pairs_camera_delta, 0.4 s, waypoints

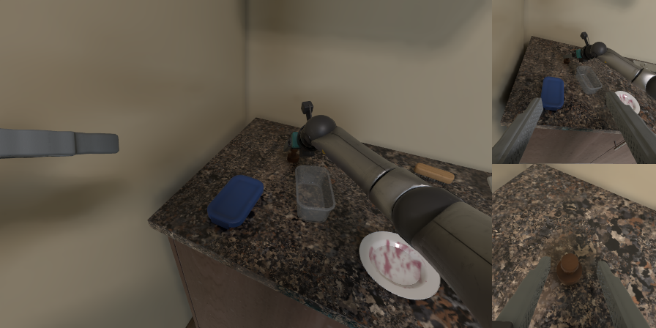R 159 -48 770, -1 11 99, 100 2 1, 58. L -166 -18 248, 56 -6 83, 83 -1 -56, 80. Camera 1396, 0 -79 -61

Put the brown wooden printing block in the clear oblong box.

R: position x=-2 y=+3 z=+10 rotation rx=-0.1 ry=-0.5 rz=-0.4 grip=-10 | L: position x=+0 y=+0 z=+0
